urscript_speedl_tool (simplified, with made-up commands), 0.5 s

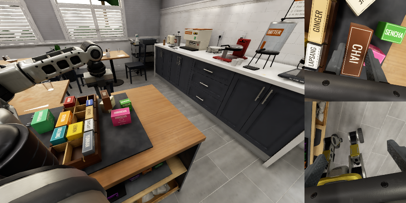R 291 203 13, 0 100 0, 81 0 -58, 110. L -240 289 464, -7 99 13, 88 0 48, 35. Base. Head 35 35. Camera 469, 0 58 81, 100 0 0

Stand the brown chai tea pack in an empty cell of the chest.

right: speedl(in_tool([0.000, 0.000, 0.000, 0.00, 0.00, 0.00]), a=5)
right: rq_move(0)
left: speedl(in_tool([0.212, -0.095, 0.031, -0.02, 0.00, 0.08]), a=5)
left: rq_move(179)
set_base([0.000, 0.000, 0.000])
set_head([0.00, 0.00])
